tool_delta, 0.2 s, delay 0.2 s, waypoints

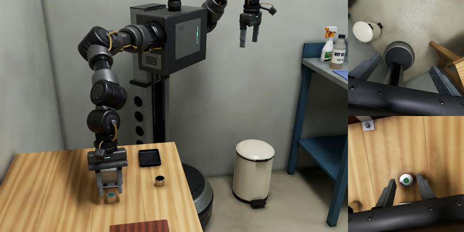R -189 638 831, 7 96 -28, -97 0 -24, 45. L 319 339 1457, 0 100 0, -59 0 -81, 110. Camera 677, 0 43 90, 100 0 0

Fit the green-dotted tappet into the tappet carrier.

R497500510500500501500 L500499500
